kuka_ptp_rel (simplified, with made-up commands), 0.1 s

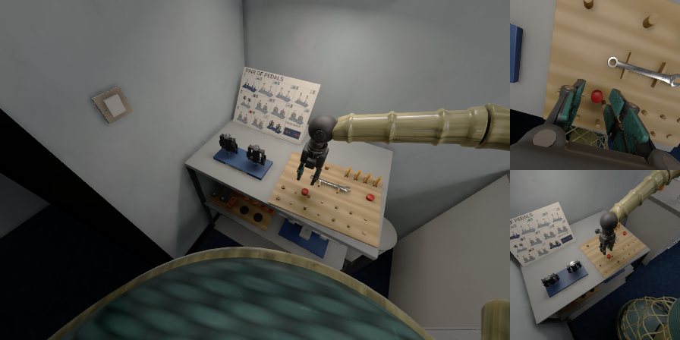R joints 105 36 65 117 94 71 -89, 630 -68 93, 0 -1 -100, -22 -97 1, 43. Torso joints 659. Camera 125 19 683, 62 16 -76, 25 -97 0

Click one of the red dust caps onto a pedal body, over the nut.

PTP_REL {A1 -0.50, A2 0.53, A3 -0.66, A4 0.35, A5 -1.10, A6 -0.78, A7 -0.24}
